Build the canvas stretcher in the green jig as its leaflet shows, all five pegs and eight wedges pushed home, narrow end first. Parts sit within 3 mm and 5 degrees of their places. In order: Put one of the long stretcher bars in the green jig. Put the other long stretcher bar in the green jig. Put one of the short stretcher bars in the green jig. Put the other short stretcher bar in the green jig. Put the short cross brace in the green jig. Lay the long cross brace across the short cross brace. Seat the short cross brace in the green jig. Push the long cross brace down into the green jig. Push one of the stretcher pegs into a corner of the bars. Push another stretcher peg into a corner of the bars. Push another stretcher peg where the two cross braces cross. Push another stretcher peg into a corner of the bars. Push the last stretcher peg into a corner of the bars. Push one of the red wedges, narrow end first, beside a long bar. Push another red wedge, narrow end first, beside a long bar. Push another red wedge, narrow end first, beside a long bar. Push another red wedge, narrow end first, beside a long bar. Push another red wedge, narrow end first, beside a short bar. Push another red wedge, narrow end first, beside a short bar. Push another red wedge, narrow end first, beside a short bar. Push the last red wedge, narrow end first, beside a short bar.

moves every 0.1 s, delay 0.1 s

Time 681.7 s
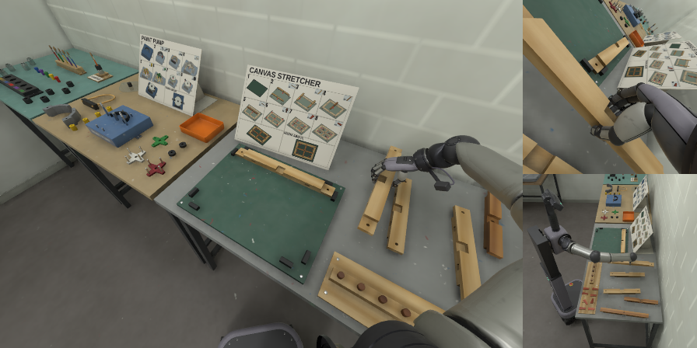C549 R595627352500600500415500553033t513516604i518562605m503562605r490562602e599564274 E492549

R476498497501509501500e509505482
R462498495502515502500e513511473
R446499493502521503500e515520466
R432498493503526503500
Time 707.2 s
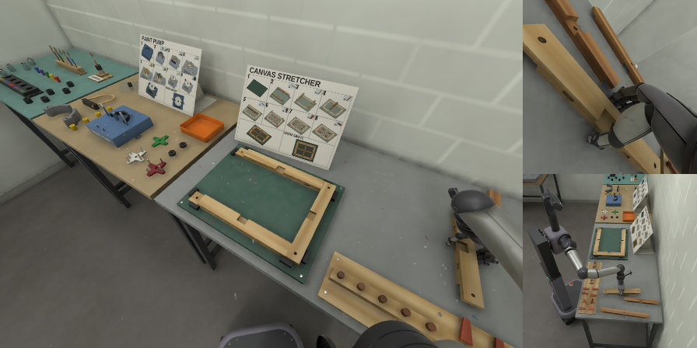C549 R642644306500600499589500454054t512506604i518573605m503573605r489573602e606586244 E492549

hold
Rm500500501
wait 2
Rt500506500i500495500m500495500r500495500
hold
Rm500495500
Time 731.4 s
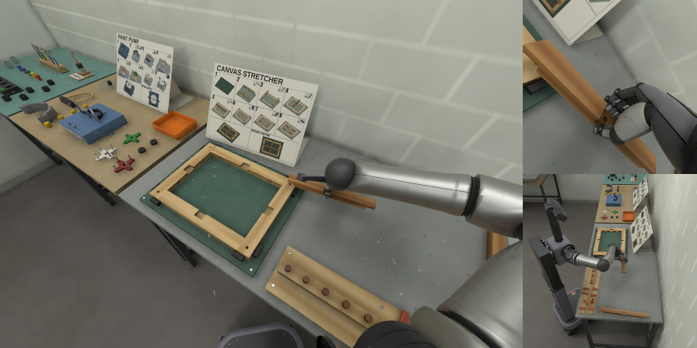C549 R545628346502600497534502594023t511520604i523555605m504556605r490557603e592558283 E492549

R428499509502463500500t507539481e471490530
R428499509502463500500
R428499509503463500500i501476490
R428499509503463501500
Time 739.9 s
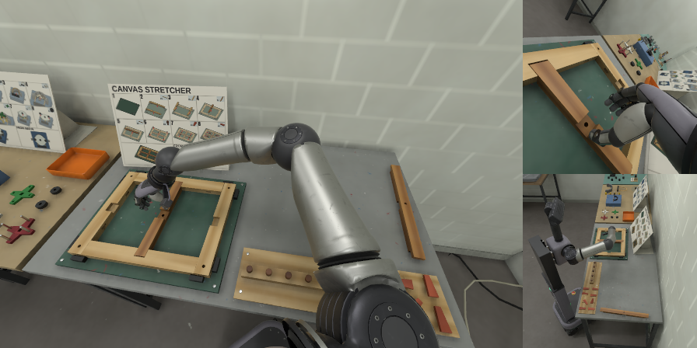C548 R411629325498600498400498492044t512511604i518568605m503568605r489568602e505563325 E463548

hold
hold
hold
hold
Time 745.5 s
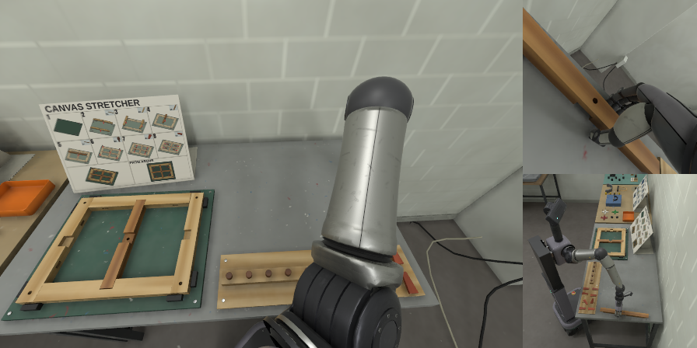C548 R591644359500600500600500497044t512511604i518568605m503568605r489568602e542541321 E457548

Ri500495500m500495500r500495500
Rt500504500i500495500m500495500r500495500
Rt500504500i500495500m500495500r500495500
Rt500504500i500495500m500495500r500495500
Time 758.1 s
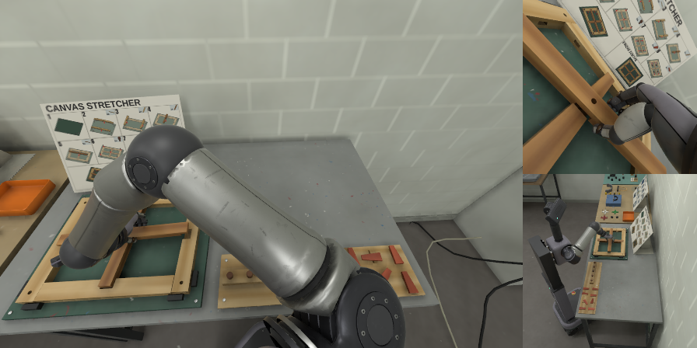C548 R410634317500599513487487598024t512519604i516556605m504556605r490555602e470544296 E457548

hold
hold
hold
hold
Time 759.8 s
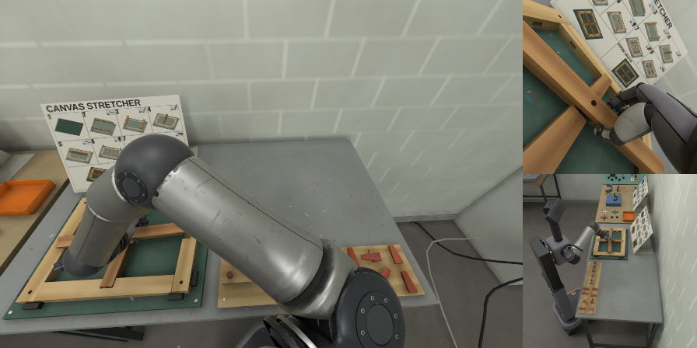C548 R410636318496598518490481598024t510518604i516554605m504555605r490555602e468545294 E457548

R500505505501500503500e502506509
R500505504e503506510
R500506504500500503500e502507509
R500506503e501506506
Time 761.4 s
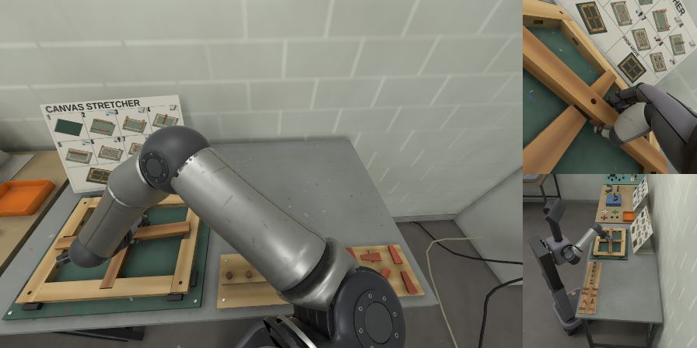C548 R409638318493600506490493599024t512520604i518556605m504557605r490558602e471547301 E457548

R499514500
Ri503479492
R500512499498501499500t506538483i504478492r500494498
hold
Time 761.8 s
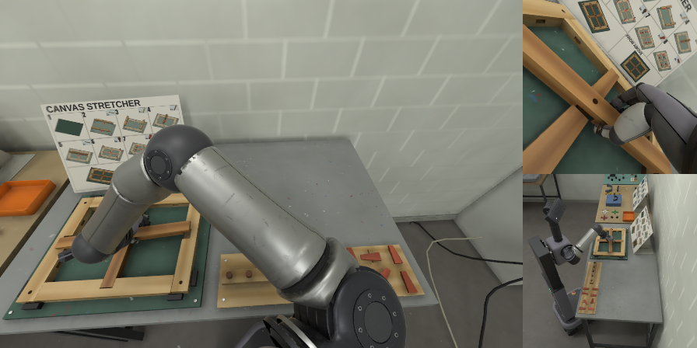C548 R409638318492600505490495599024t512520604i514556605m504556605r490557602e471547302 E457548

hold
R500511499
hold
R500509499
R500503500500500500500
R500497502
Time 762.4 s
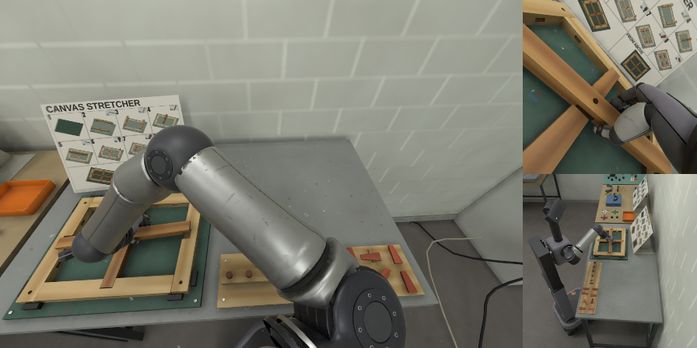C548 R409639318493600504490495599024t512520604i514555605m504556605r489557602e472548302 E457548

R500495502501500500500
R500494502
R500492501503502500500
R500492500505503501500
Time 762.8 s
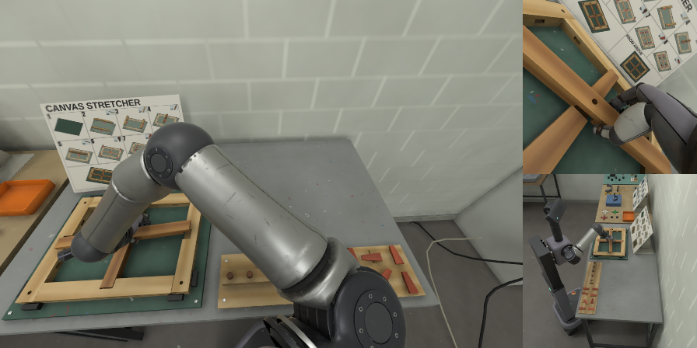C548 R410637318493600505490494599024t512519604i514555605m504556605r489557602e473546301 E457548

R499492500509504501500
R499492500511505501500
R499492501511505501500
R499493501509505501500
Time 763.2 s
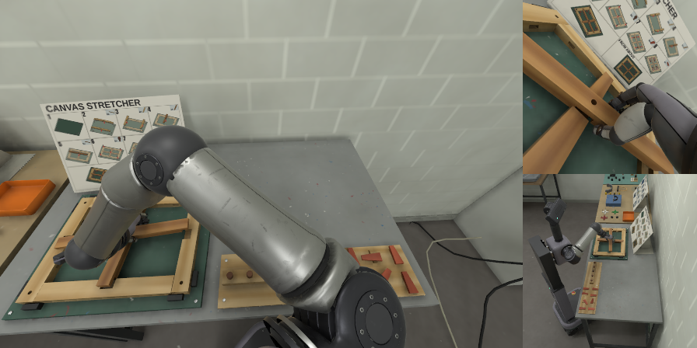C548 R409635318493599513493486599024t511519604i514555605m504556605r489557602e471546298 E457548

hold
hold
R500497502503502500500
hold
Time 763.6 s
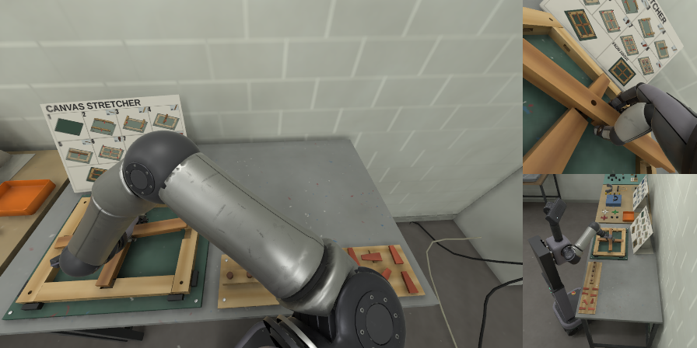C548 R409634318493598518496481598024t510519604i514555605m504556605r489558602e469546296 E457548

Rt508540482i502480492
hold
R500499503
R500500503503502502500
R501502503505504504500e496506498
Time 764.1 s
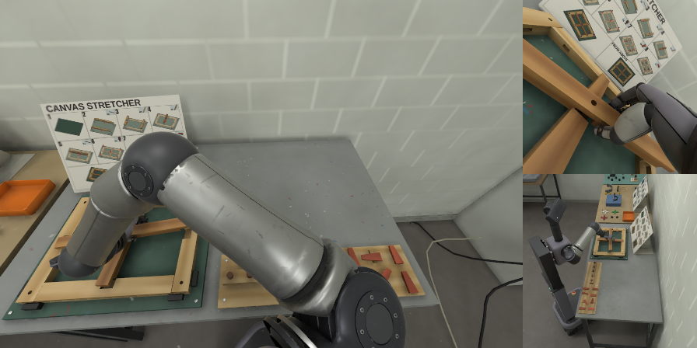C548 R409634318493598519496480598024t510519604i514555605m504556605r489558602e469546295 E457548

R501504503507506506500
R501505503508506506500e495511500
R501504504t510540482i503480492e496511502
R501503504e498510505
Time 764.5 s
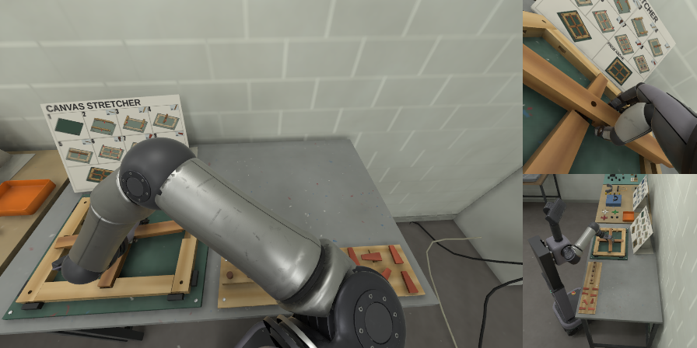C548 R409636319489596525502475597024t508518604i515554605m504556605r489559603e468548295 E457548

R500503504503503501500e499508504
hold
R498502505t511540481
hold
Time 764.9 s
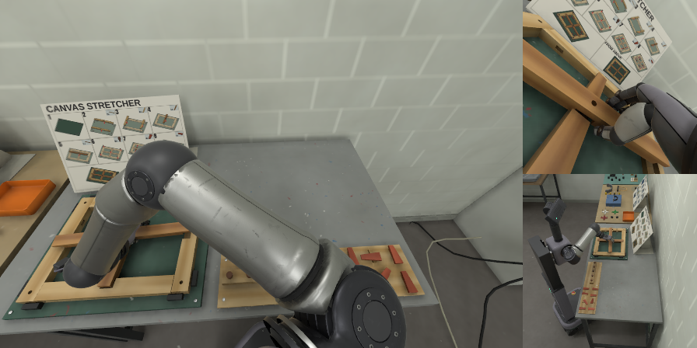C548 R409637319488596527504474596024t510518604i519554605m504556605r489559603e467550296 E457548

R498503505502501501500
R498504505501501502500
R498505505
R499506505501501503500
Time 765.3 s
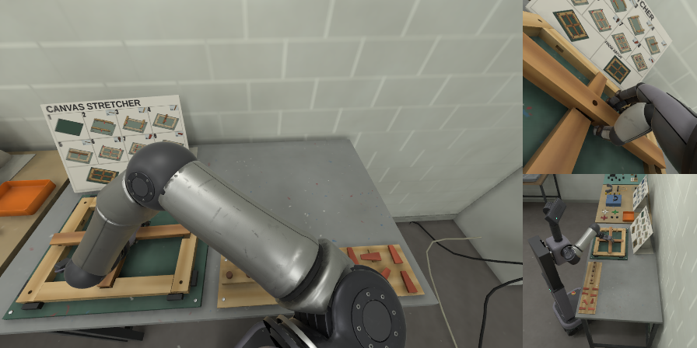C548 R409637319487596526504474596024t511518604i519554605m504556605r489558602e467550297 E457548

R499507505
R498508505501501503500t511541481
R498508504
R498508502
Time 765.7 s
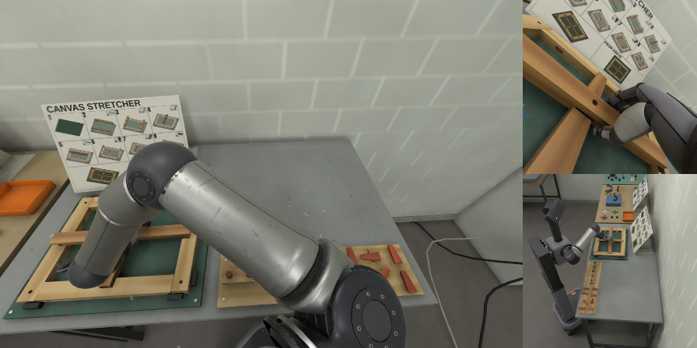C548 R409638319485595527505474596024t511518604i519553605m504556605r489558602e467551297 E457548

R498508501
R498508499e499508503
R499506498501501500500e500509506
R499506498500501500500t511541481i498480491e501510508
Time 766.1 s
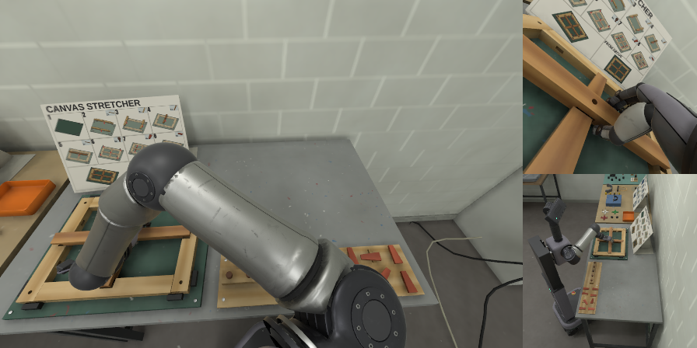C548 R409638318484595527505473596024t512518604i519554605m504556605r489558602e467551297 E457548

R499507498495501500500
R499507500491500499500
R498508501489500499500i497478490r501493498
R498508501491501499500
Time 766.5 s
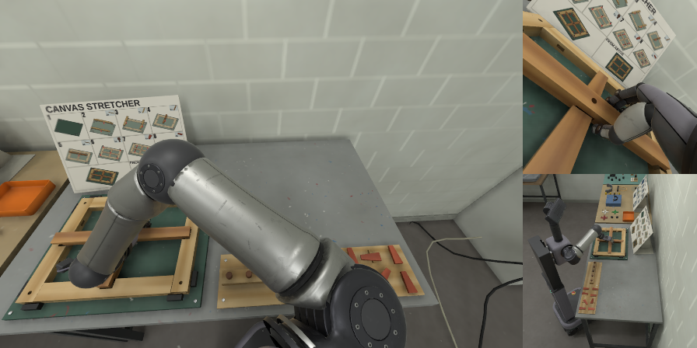C548 R409639318485597521505480598024t514518604i520554605m504556605r489558602e469552301 E457548

R498508502492501500500
R499508502494501500500
R499510503495501500500
R499512502
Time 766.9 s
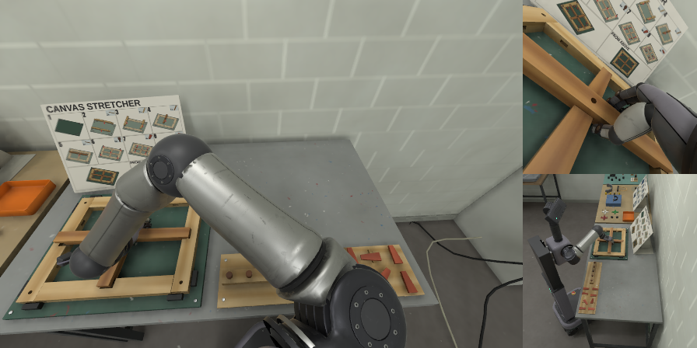C548 R409639318485598514505487599024t514518604i519554605m504556605r490558602e470552303 E457548

R499512502
Rt504540482i498480492r500495499
hold
Rt498519491i499485494m500492498r500495499
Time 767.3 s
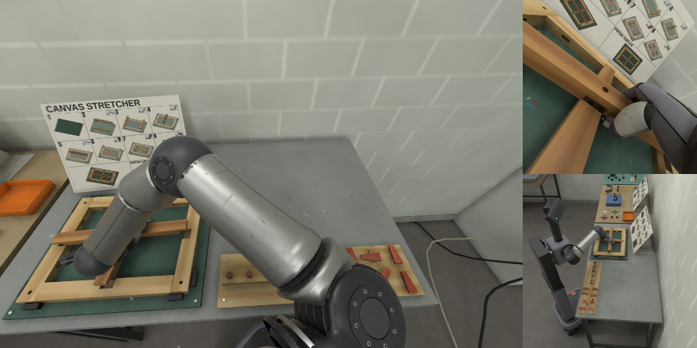C548 R409642318485598512505489599000t517538599i517545602m504547601r490554601e471553303 E457548

Ri501484493m500496500
Ri500483492m500497500
R500499500t501519491i499482491m500497500r500498500
Rt502519490i500479489m500496499r500498500
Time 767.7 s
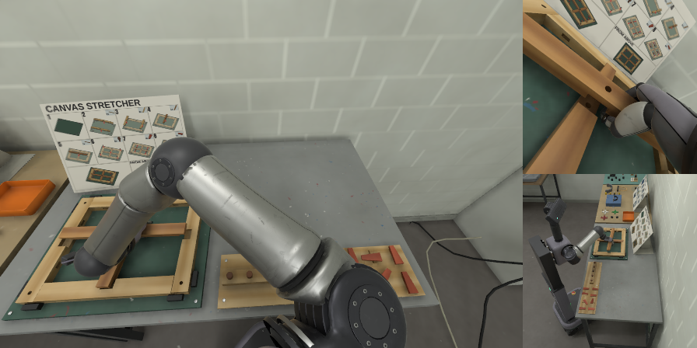C548 R409642318485598512505488599000t514539599i517545603m504542601r490550600e471554303 E457548

Rm500496499
R499500499t502520489i499478489m500496499r500498500
Rt502521489r500498500
Ri499478488m500496498
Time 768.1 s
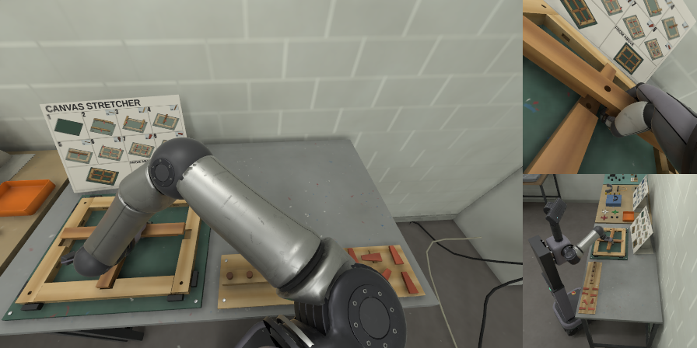C548 R409642318485598512506488599000t514539600i517544604m504540601r490548600e471554303 E457548

R500499499t503522488r500498500
Rt503523487m500496498
hold
Rr500498499
R500495499i498478487
R500488499
R500478499t503522488
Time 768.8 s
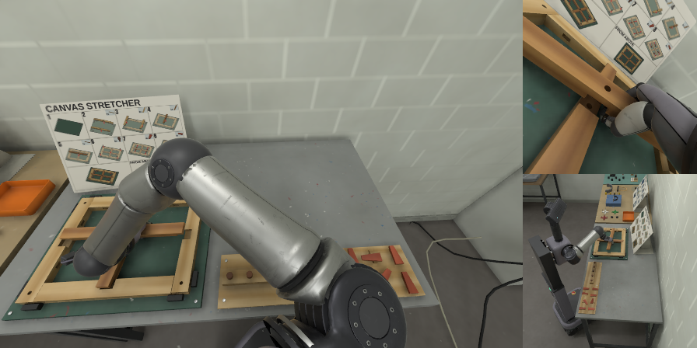C548 R409642318485598512505488599000t513539601i517544604m504539601r490545600e470554303 E457548

R501469498e509482502
R501466499e511481502
R501469499e510483502
R500476499
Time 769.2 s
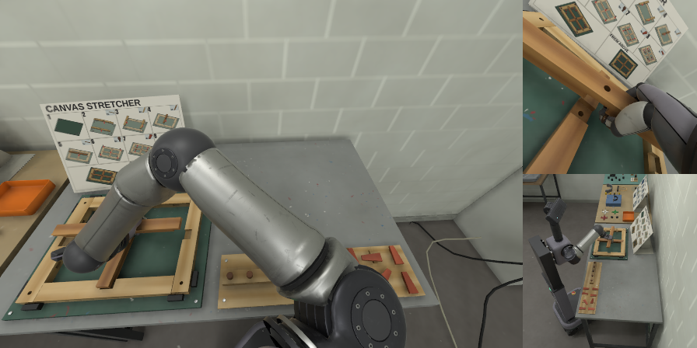C548 R409633318485598512505488599000t513538601i518543604m504539601r490545599e474548303 E457548

hold
R500493499
Ri498478487
hold
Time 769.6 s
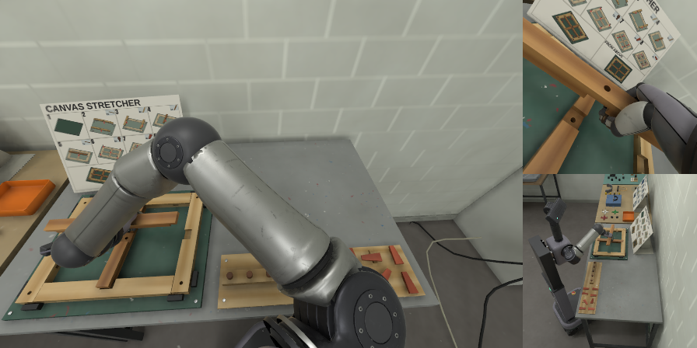C548 R409629318485598512505488599000t513538601i518543604m504539601r490545599e475546303 E457548

hold
Ri498477487
Rt502517492i499482491m500498499
R500495499t501506498i500494498m500499500
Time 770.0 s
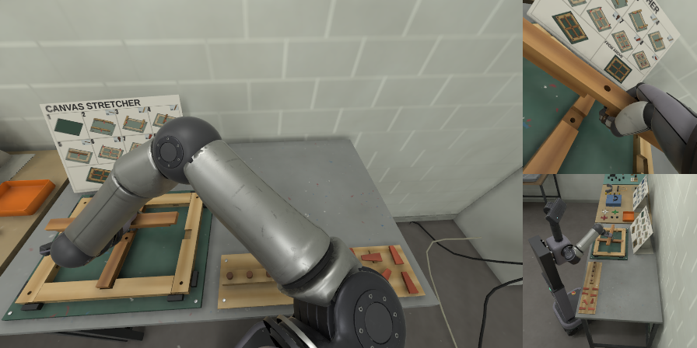C548 R409629318485598512505488599000t513538601i517543604m504539601r490545599e475546303 E457548

R499491500500499499500t500499500i500501500m500501500r500501500
R492489505498498498500t500499500i500502500m500502500r500503500
R484489512496495495500t499498500i500503500m500504500r500504500
R472490520494493492500t499497499i500503499m500505500r500505500
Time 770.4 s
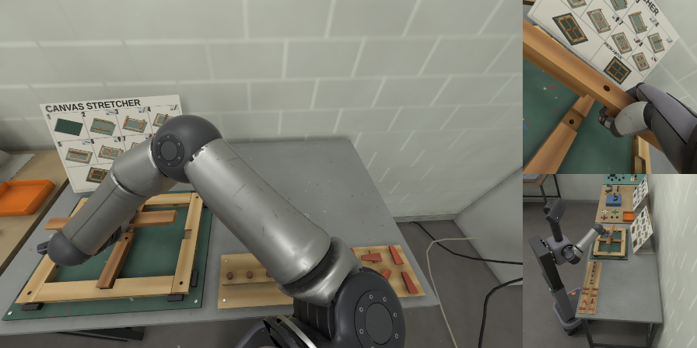C548 R408627318486598512505489599000t514536602i518546605m504540601r490546599e475545303 E457548

R465490525492491489500t499484502i500514500m500514502r500511502
R467492524492491490500t499472502i500523500m500523503r500516503
R475494519494493492500t500470501i499525499m500520503
R485496511496495495500t500477500i499519499m500513502r500511501
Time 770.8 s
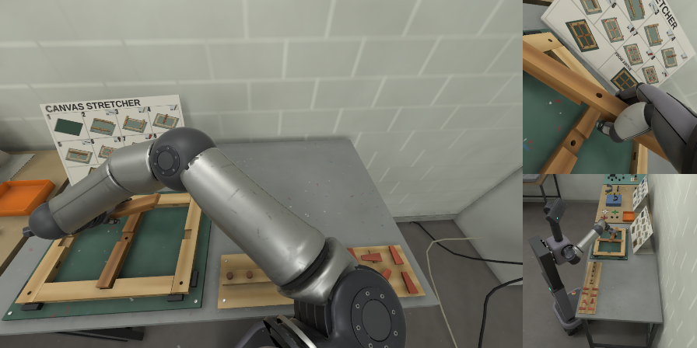C548 R399624325496600503496497600022t513522603i518559605m504553603r490557601e472551303 E457548

Rt500495500i500503500m500507500
Rt500506501i500495502
Ri501492501m500502500
hold
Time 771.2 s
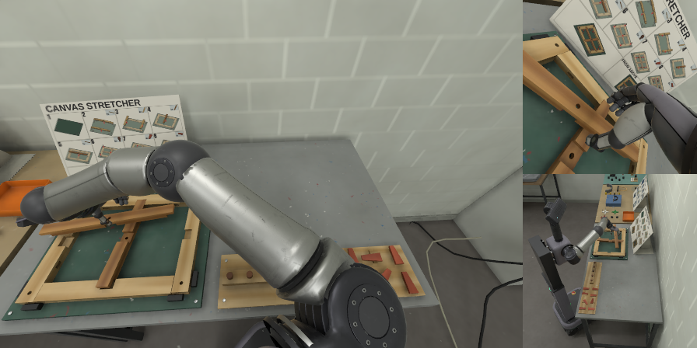C548 R396623328500600500492501600050t513507604i517571605m504568605r490568602e470554302 E457548

R500499499t500503500
R500500499
R499506501500496500500e501506504
R497513502499493499500e501512506
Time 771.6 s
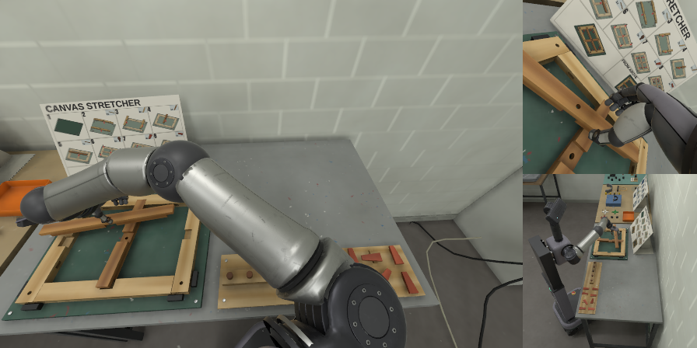C548 R395624328500600500491500600045t513510604i518568605m504568605r490568602e470554302 E457548

R497522503498491499500
R497526503498492499500
R498526502
R499521500499497500500
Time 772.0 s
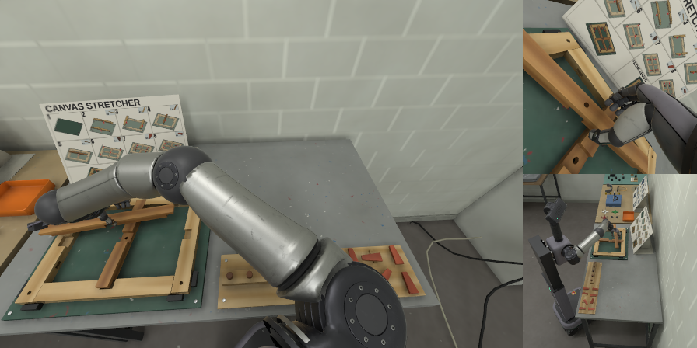C548 R394630329502600498483502598045t513511604i518568605m504568605r490568602e470559304 E457548

R500514499
R500507499
hold
hold
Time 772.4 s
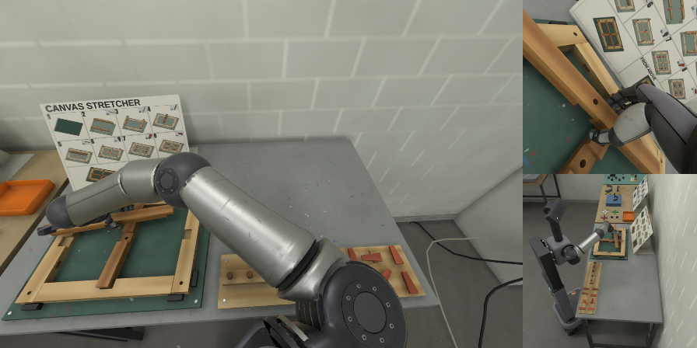C548 R394635329502600497481503598045t513511604i518568605m504568605r490568602e469562304 E457548

hold
Rt500505500i500495500m500495500r500495500
hold
Ri500495500m500495500r500495500
Rt500504500i500496500m500495500r499495500
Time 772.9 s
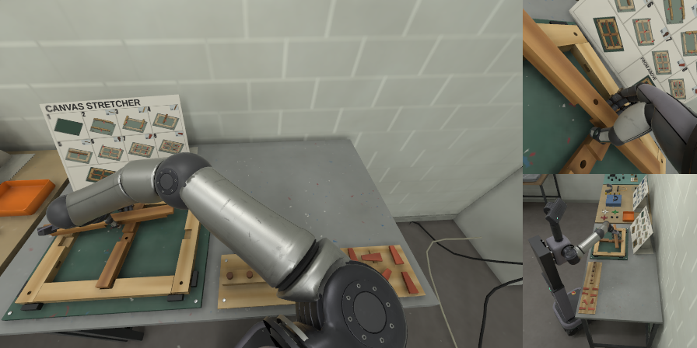C548 R394635329502600497481503598037t513514604i518564605m504564605r490564602e469562304 E457548

Rt500504500i500496500m500495500r499495500
Rt500504500i500496500m500495500r500495500
Rt500504500i500496500m500495500r500495500
Rt500501500i500496500m500495500r500494500
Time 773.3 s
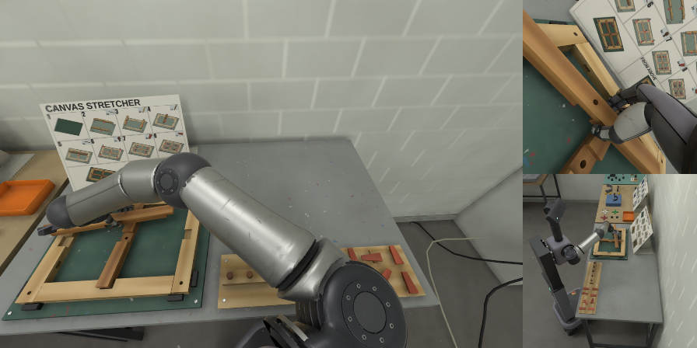C548 R394635329502600497481503598028t513518605i518559605m504558605r489558602e469562304 E457548

Rt500499500i500496500m500501500r500500499
Rt500509498m500499499r500498499
Rt502526492i499490497m500495498r501497499
Rt504538484i499483493m500489496r501496499
Rt504538482i499480492m500488496r501494498
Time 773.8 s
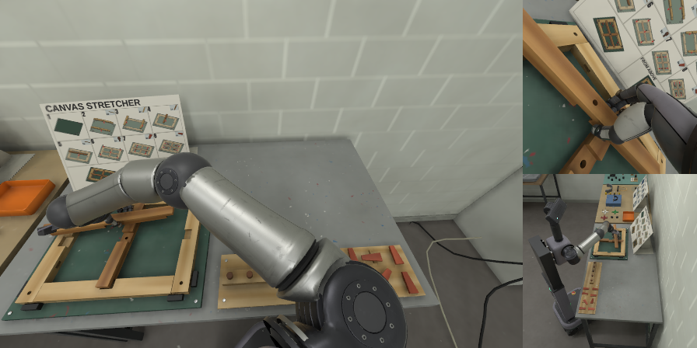C548 R394635329502600497481503598025t513520604i518557605m504557605r489557602e469562304 E457548

Rt503537482i499478491m500487495
hold
hold
hold
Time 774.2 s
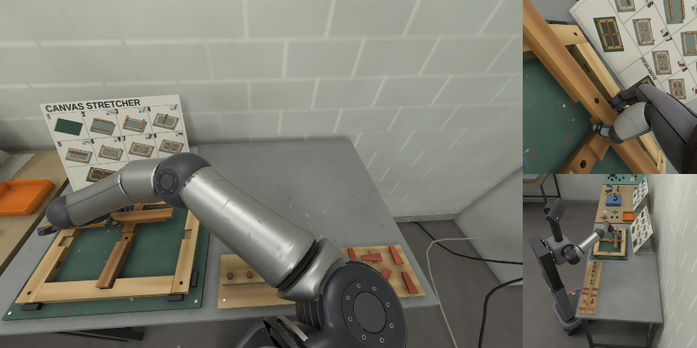C548 R394635329502600497481503598023t514521604i516558605m503557605r490556602e469562304 E457548

R501498499
hold
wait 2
R501495499
R501490499t501537482i502477491r500496499
